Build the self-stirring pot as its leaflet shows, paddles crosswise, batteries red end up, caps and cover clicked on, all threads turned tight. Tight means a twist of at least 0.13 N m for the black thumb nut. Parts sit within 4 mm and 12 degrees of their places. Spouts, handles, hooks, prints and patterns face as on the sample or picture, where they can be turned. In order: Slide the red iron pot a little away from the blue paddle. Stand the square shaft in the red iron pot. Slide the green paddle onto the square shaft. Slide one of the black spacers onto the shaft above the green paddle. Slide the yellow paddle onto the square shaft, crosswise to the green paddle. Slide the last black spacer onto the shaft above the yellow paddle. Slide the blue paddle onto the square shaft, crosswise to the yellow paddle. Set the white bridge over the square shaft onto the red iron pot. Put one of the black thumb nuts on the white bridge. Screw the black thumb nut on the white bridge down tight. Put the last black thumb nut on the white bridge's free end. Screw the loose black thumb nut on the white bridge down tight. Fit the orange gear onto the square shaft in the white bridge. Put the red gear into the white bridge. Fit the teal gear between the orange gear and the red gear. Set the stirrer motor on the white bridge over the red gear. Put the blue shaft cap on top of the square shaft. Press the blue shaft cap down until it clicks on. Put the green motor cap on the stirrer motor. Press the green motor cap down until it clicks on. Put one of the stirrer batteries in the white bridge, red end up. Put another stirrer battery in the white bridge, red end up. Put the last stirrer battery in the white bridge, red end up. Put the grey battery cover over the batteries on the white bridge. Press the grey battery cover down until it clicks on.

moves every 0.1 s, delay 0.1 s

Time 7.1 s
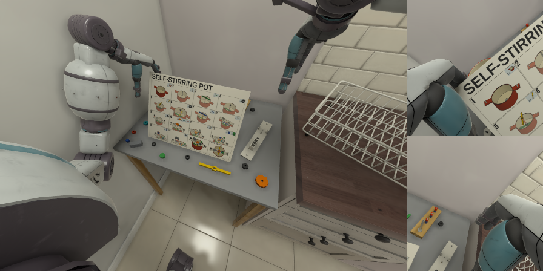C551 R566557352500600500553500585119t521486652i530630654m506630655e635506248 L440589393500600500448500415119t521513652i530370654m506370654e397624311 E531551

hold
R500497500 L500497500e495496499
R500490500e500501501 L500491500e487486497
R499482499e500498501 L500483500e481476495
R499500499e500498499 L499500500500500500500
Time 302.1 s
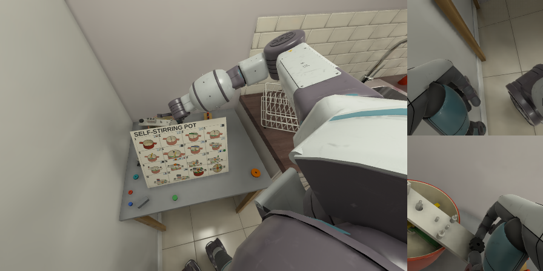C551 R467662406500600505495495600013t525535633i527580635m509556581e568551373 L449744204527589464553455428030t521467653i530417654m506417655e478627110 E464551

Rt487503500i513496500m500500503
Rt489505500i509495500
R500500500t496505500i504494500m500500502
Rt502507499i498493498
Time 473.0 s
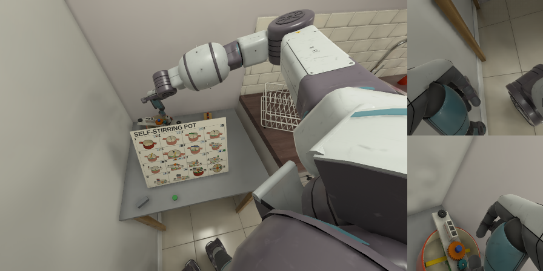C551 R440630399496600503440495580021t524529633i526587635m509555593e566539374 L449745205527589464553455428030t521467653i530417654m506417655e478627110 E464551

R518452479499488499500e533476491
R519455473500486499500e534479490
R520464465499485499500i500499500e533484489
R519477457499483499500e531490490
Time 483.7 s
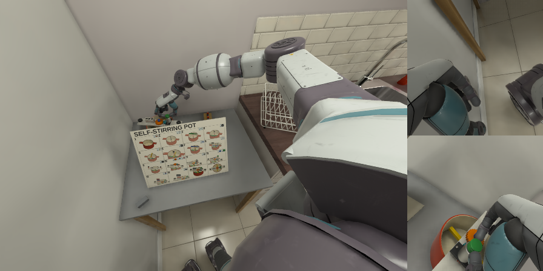C551 R446650407493600498402493481013t525534633i526578636m509556578e568555373 L449745204527589464553455428030t521467653i530417654m506417655e478627111 E464551

Rt500498500m500499504
Rt499502500i499502500m500499507
R500497500m500500507
R500492500m500500508
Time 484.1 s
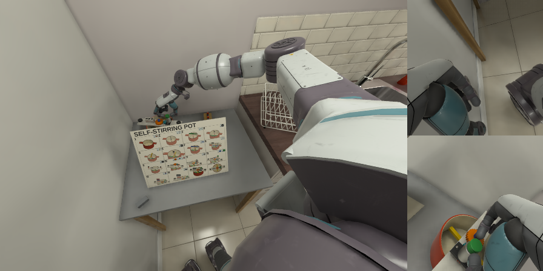C551 R446650407493600498402493481017t524532633i526583635m509555584e568555373 L449745204527589464553455428030t521467653i530417654m506417655e478627111 E464551

R500487499500500499500t500501500m500500507
R500487499500500497500m500499505
R500490499m500500503e497487502
Re498492501
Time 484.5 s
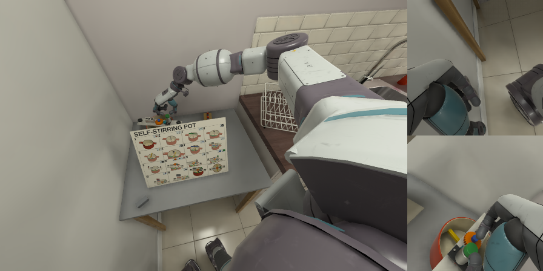C551 R446645407496600498402495481015t524533633i526583635m509554592e569552373 L449745205527589464553455428030t521467653i530417654m506417655e477627111 E464551

hold
hold
hold
Rt500503500i500497500
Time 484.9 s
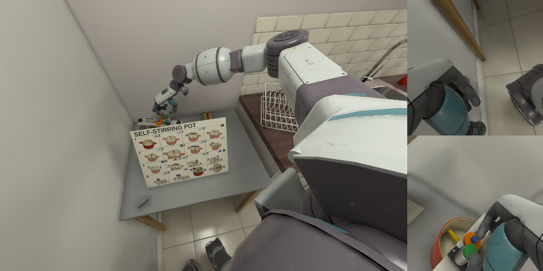C551 R447645407496600498402496481015t524533633i526583635m509555593e568550373 L449745204527589464553455428030t521467653i530417654m506417655e478627110 E464551

Rt500505500i501496500
Ri501495500
Ri500496500
Ri500496500
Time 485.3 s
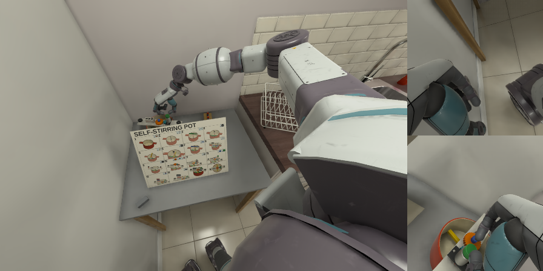C551 R447644407496600498402496481009t524538633i527578635m509555593e568550373 L449745204527589464553455428030t521467653i530417654m506417655e478627111 E464551

Rt500501500i500496500
Rt500502500i501496500
Rt500504500i501496500
Rt500504500i501496501
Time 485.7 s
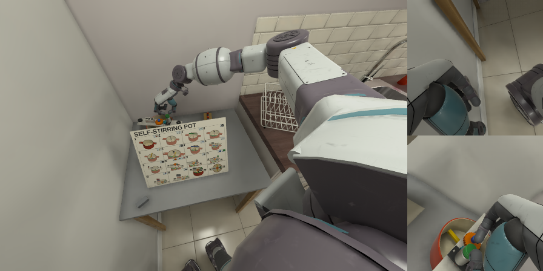C551 R447645407496600498402496481004t524539633i527573635m509555593e568550373 L449745204527589464553455428030t521467653i530417654m506417655e478627111 E464551

Rt500504500i500496501
Rt500504500i500495500
Rt500504500i500495500
Rt500504500
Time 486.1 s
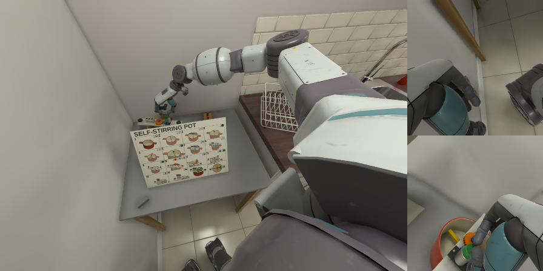C551 R447645407496600498402496481000t524545634i527568636m509555593e568550373 L449745204527589464553455428030t521467653i530417654m506417655e478627111 E464551

Rt500504500i500498500
Rt500505500
Rt500500499i500499499
Rt500502498i500497498m500500498
Rm500499496
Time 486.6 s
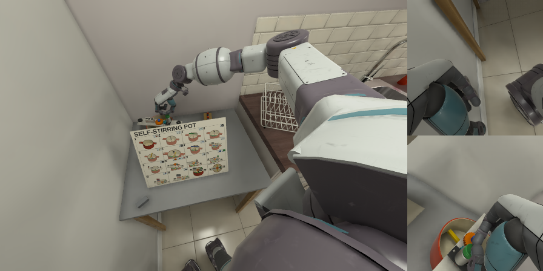C551 R447645407496600498402496481000t524548633i528566636m509555593e568550373 L449745204527589464553455428030t521467653i530417654m506417655e478627111 E464551

hold
Ri500498499m500500496
hold
Rm500500497
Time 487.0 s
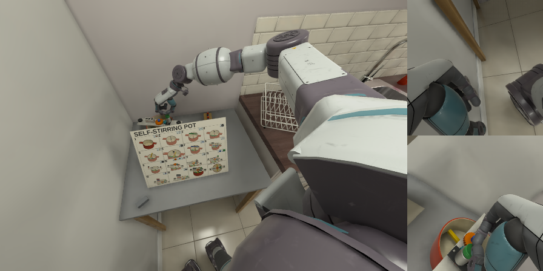C551 R447645407496600498402496481000t524548633i528565635m509554587e568550373 L449745204527589464553455428030t521467653i530417654m506417655e478627111 E464551

R500501500
R500503500m500500499
R500505500
R500506500
R500506500
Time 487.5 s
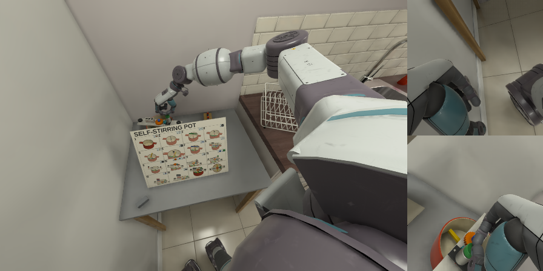C551 R447646407496600498402496481000t524548633i528565635m509554585e568551373 L449745204527589464553455428030t521467653i530417654m506417655e478627111 E464551

R500506500t500501499
R500507500t501505498i501495498
R501509500501500499500t502513494i502488494
R501511500t503520489i504482489m500500498
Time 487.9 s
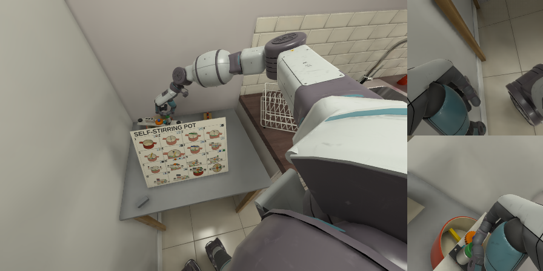C551 R446647407496600498402495481000t524548632i528564634m509554585e568552373 L449745205527589464553455428030t521467653i530417654m506417655e477627111 E464551

R501513500t503520489i503482489m500500496
R501514501
R502517500m500500497
R502519500m500501497
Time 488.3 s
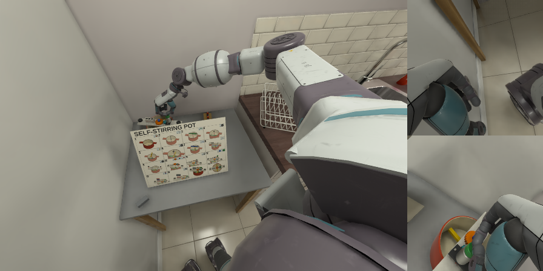C551 R446647408496600499402496481000t523550632i529563633m509554582e567552374 L449745205527589464553455428030t521467653i530417654m506417655e477627111 E464551

R503521500
R503522500
R503525500
R499503503500500500500i503483490 L499500502
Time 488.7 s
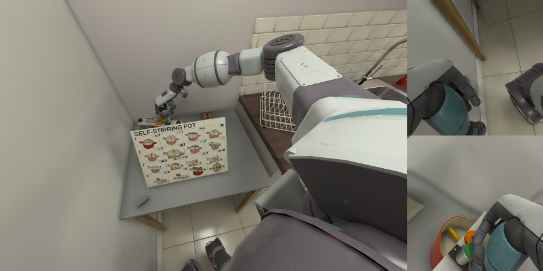C551 R445648409496600499402496482000t523550631i529563633m509555579e566553374 L449745205527589464553455428030t521467653i530417654m506417655e477627112 E464551

hold
hold
Ri503483489
R501504501500500500500
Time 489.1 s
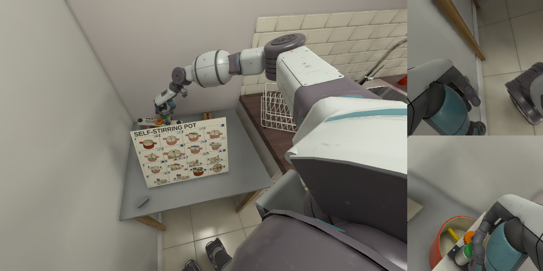C551 R445647407496600499402496482000t523550632i529563634m509555579e567552373 L450745204527589463553455428030t521467653i530417654m506417655e478627110 E464551

hold
hold
R500497501t504518490i503484490
R503491501t503508495i501495495m500499504e503492499
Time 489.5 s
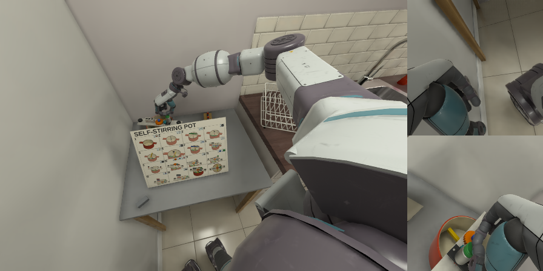C551 R445647408496600499402496482000t523550632i529563634m509555579e567553373 L449745204527589464553455428030t521467653i530417654m506417655e478627111 E464551

R513488502t502494500i499509500m500501509
R526491503t501487502i497517502m499499512
R541501504499502500500t500487502m499499509
R549504506499504501500t500492501e541499490
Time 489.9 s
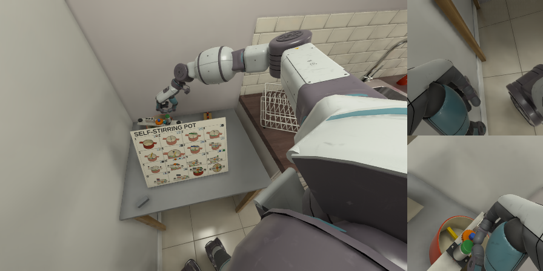C551 R450643409496600499402496482000t524545632i527572634m509555588e572550372 L449745205527589464553455428030t521467653i530417654m506417655e478628111 E464551

R554505509500507501500i500502500m500500502e545496487
R554506508500509500500e545497485
R554507506499510500500e545499483
R553507506499510501500e543499482
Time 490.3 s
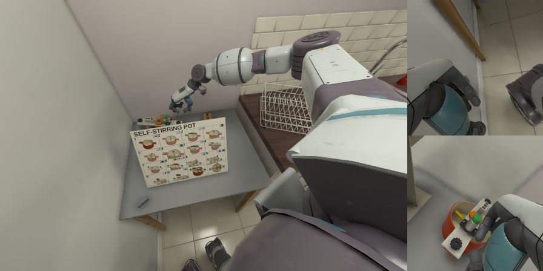C551 R471645412495600499401495491010t524537633i526580635m508554593e590549367 L449745205527589464553455428030t521467653i530417654m506417655e477627111 E464551

R553508508499511501500e540499481
R552511509499511500500e537501480
R550517512500510500500e530504483
R545524514500508500500e521506487
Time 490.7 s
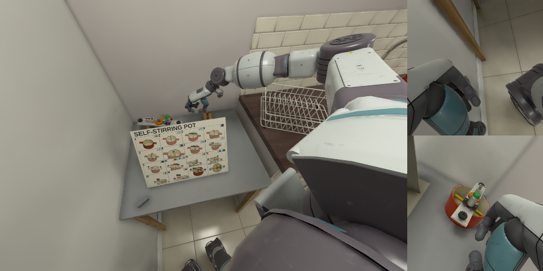C551 R493648415494600499400494506010t524537633i526580635m508554593e607549359 L449745205527589464553455428030t521467653i530417654m506417655e477627111 E464551

R535530516500506500500
R524530517500504500500
R515527513
R509518510
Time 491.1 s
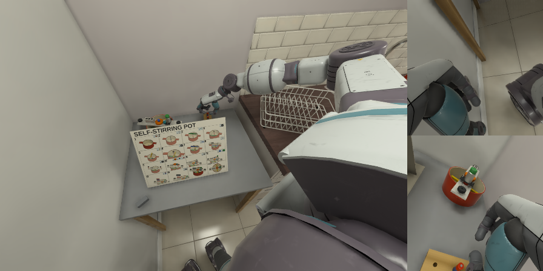C551 R509658421493600500401493515010t524537633i526580635m508554593e613553355 L449745205527589464553455428030t521467653i530417654m506417655e477627111 E464551

R504508505
hold
R500501499
hold
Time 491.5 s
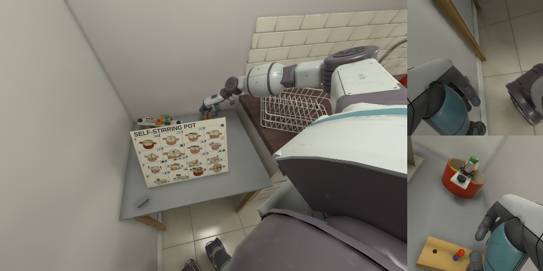C551 R511663423493600500401493516010t524537633i526580635m508554593e612555356 L449745204527589464553455428030t521467653i530417654m506417655e478627111 E464551

hold
hold
R499509498
R498519496
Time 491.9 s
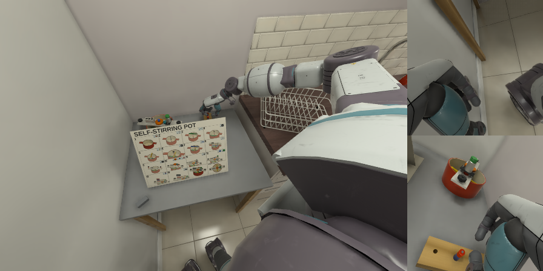C551 R511663423493600500401493516010t524537633i526580635m508554593e612555355 L449745204527589464553455428030t521467653i530417654m506417655e478627111 E464551

R497527495
R497528496e491510504
R498522498
R499514499
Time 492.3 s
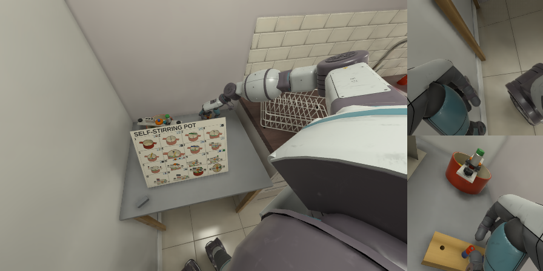C551 R510673422493600500401493516010t524537633i526580635m508554593e609559357 L449745204527589464553455428030t521467653i530417654m506417655e478627111 E464551

R500506500501501500500
hold
hold
hold
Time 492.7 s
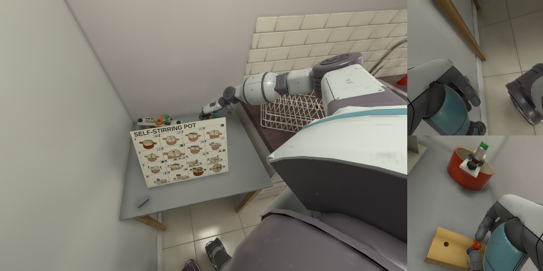C551 R510676421493600501402493516010t524537633i526580635m508554593e608560357 L449745204527589464553455428030t521467653i530417654m506417655e478627111 E464551

Rt500503500i500498500
Rt500506500i501495500
hold
Ri501495500
Rt500502500i500495500
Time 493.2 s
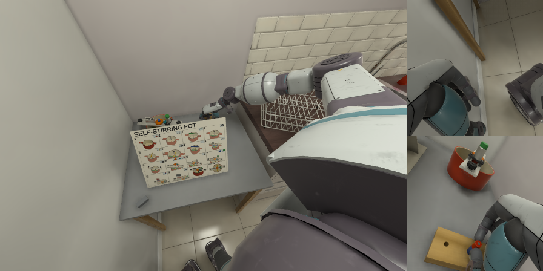C551 R510676421493600501402493516003t524542633i527576635m508554593e608560357 L449745204527589464553455428030t521467653i530417654m506417655e478627110 E464551

Rt500498500i500495500
Rt500500499i500499499m500500499
Rt500503497i500497497m500500497
R500500500t501507497i501496497m500499496
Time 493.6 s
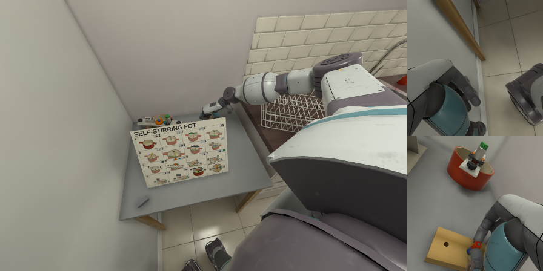C551 R510676421493600501402493516002t524541633i527572636m508554593e608560357 L449745204527589464553455428030t521467653i530417654m506417655e478627110 E464551

R500493500m500500496
R499486500t501506498i501495498m500500496
R495480501m500500496
R487479501i501494498m500500496
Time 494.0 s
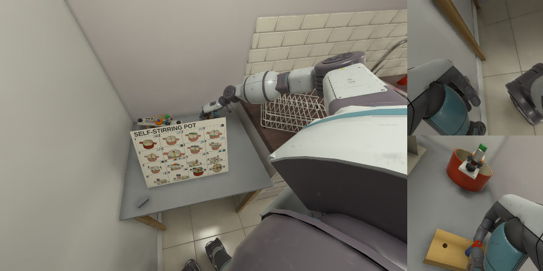C551 R510674421493600501402493516000t524543632i527572634m508554588e609559357 L449745204527589464553455428030t521467653i530417654m506417655e478627110 E464551

R471480503m500500496e485491510
R457483504e474492515
R448484505t501506498m501500496e467493518
R446485505e464493518
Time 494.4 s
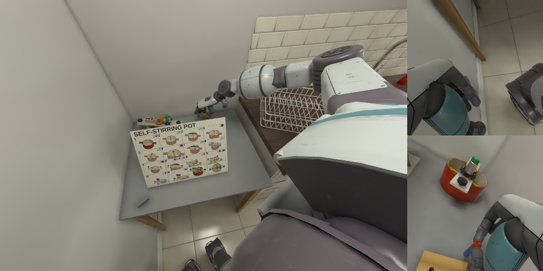C551 R499666423493600501402493516000t524543632i527571635m508554583e603556360 L449745204527589464553455428030t521467653i530417654m506417655e477627111 E464551

R446485504e462493518
R446483505m500502498e461492516
R446484504e459492515
R445484503e458491513
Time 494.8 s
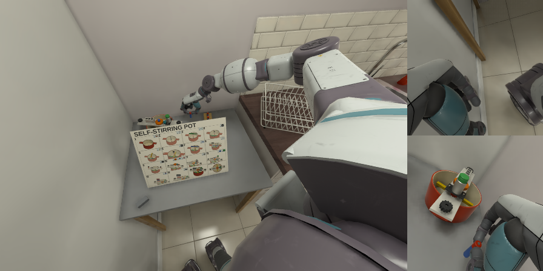C551 R477659425494600500402494516000t524543633i527571635m509555579e588553367 L449745204527589463553455428030t521467653i530417654m506417655e478627110 E464551

R446485500e459491511
R446484496e459489510
R448484489500501500500e461486508
R449484483e462483507
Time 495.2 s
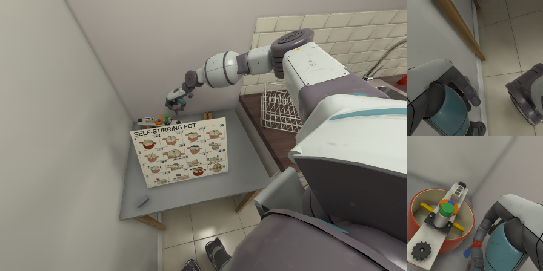C551 R454653425494600500402494516000t524543633i527571635m509556578e571549373 L449745204527589463553455428030t521467653i530417654m506417655e478627111 E464551

R451484479e463479505
R453486474e463478503
R456487474e465478501
R462490477e467481500
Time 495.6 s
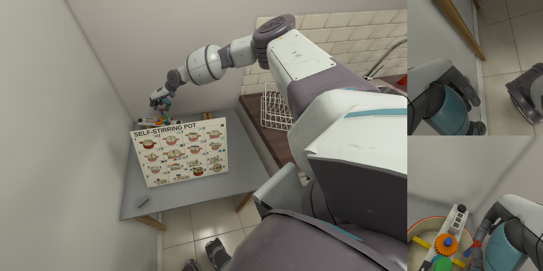C551 R434647417494600500402494517000t524543633i527571635m509556578e555541375 L449745204527589463553455428030t521467653i530417654m506417655e478627110 E464551

R474500483e475490500
R485504490e485497500
R495504496e494500500
R499501499500500501500e499500500
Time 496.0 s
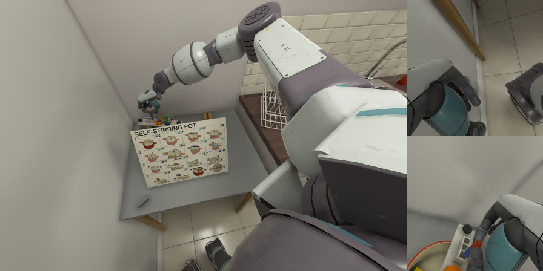C551 R422645410494600500402494517000t524543633i527571635m509556578e544536375 L449745204527589463553455428030t521467653i530417654m506417655e478627111 E464551

hold
hold
hold
R500502501500500501500
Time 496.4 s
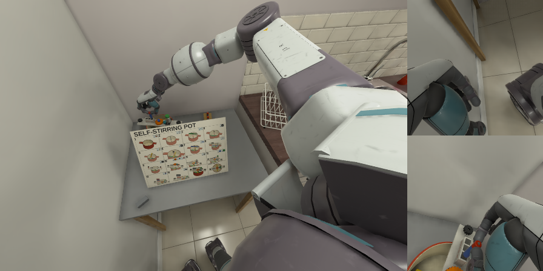C551 R421645409493600500402493517000t524543633i527571635m509556578e544536375 L449745204527589464553455428030t521467653i530417654m506417655e478627110 E464551

R500505501501500502500
R500507501501500502500
R500506500501500502500
R500506501501500502500
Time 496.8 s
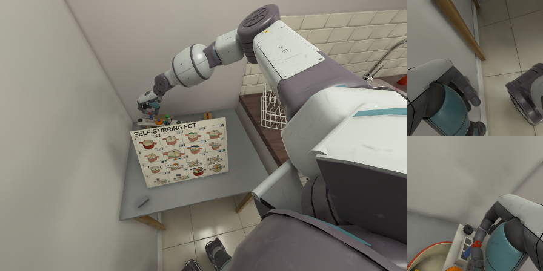C551 R421647410491600501402491517000t524543633i527571635m509556578e544538375 L449745204527589463553455428030t521467653i530417654m506417655e478627110 E464551

R500506500501500502500
R500506500501500501500
R500505500
R500505500
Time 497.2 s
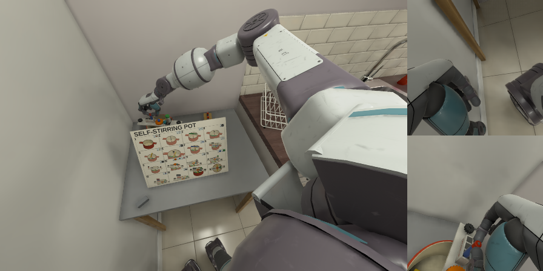C551 R421649410489599503402488517000t524543633i527571635m509556578e545540375 L449745204527589463553455428030t521467653i530417654m506417655e478627110 E464551

R500506500
R500506500
R500506500
R500506500
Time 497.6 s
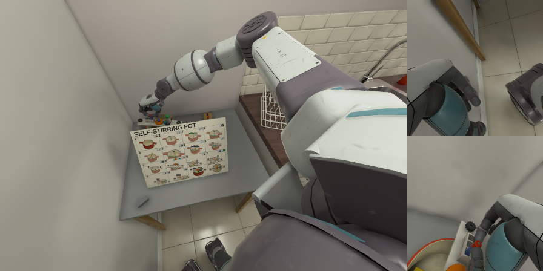C551 R421652410489599503402488517000t524543633i527571635m509556578e545542375 L449745204527589464553455428030t521467653i530417654m506417655e478627110 E464551

R500506500
R500505500
R499505500
R500506500
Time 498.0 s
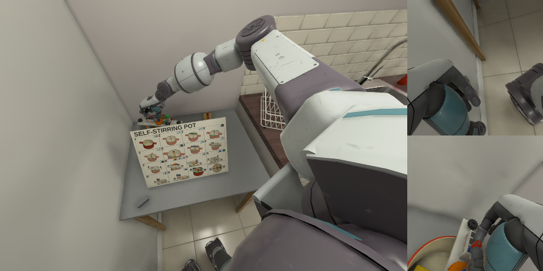C551 R421654410489599503402488517000t524543633i527571635m509556578e544543375 L449745204527589464553455428030t521467653i530417654m506417655e478627110 E464551

R500506500
R500504500
hold
hold
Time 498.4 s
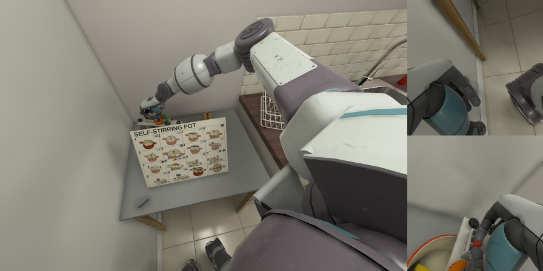C551 R421656410489599503402488517000t524543632i527571635m509556578e544545375 L449745204527589464553455428030t521467653i530417654m506417655e478627111 E464551

Rt500503499i500497499
R500501500t501500500i500499500
Rt500499500i500501500
Rt500499500
Rt500499500i500501500
Rt500499500i500501500
